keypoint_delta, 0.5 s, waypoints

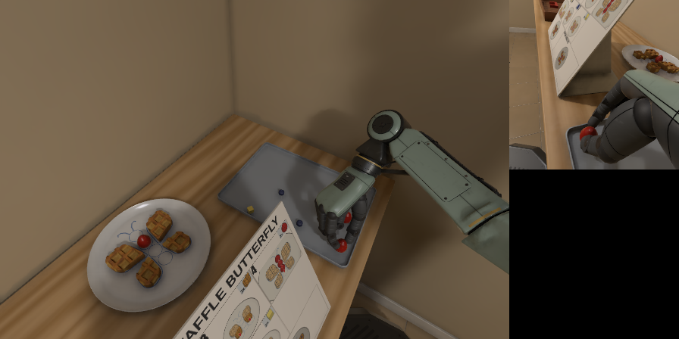R 209 535 271, 14 91 -38, -94 0 -33, 6, tips 20 38 149, 21 73 150, 8 52 86, -13 49 76. Base. Camera 593, 1 74 67, 100 -2 0

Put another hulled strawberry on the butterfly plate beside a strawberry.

R416464534486500495496500502t501506499i501494499m500500494r500502495 B500500500
